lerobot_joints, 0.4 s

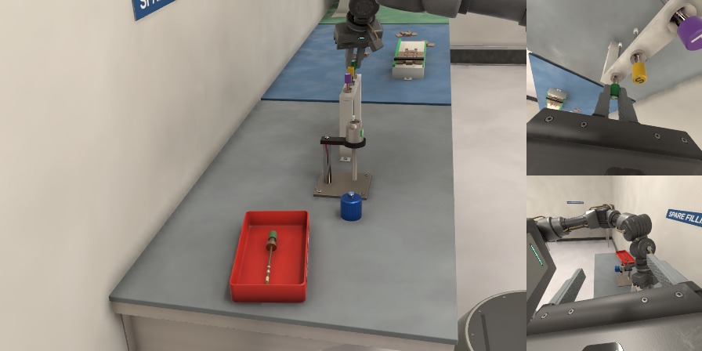R joints 66 71 -32 137 -33 23 -87, 396 -176 443, 21 97 -15, 96 -16 24, 110. L joints 102 2 -96 82 -59 7 105, 569 -104 205, 16 -44 -88, 94 34 0, 15. Torso joints 720. Camera 437 1433 662, 22 -87 -45, -97 -22 -6
{"right_j1.pos": 66.1, "right_j2.pos": 70.6, "right_j3.pos": -31.6, "right_j4.pos": 136.7, "right_j5.pos": -33.0, "right_j6.pos": 23.1, "right_j7.pos": -87.1, "right_grip.pos": 100, "left_j1.pos": 102.2, "left_j2.pos": 2.2, "left_j3.pos": -95.5, "left_j4.pos": 82.3, "left_j5.pos": -58.8, "left_j6.pos": 6.8, "left_j7.pos": 104.6, "left_grip.pos": 13, "t1.pos": 719.7}

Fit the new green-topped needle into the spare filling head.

{"right_j1.pos": 66.1, "right_j2.pos": 70.8, "right_j3.pos": -31.6, "right_j4.pos": 136.8, "right_j5.pos": -32.9, "right_j6.pos": 23.1, "right_j7.pos": -87.0, "right_grip.pos": 100, "left_j1.pos": 106.0, "left_j2.pos": 2.1, "left_j3.pos": -94.9, "left_j4.pos": 81.9, "left_j5.pos": -59.9, "left_j6.pos": 10.2, "left_j7.pos": 105.9, "left_grip.pos": 0, "t1.pos": 719.9}
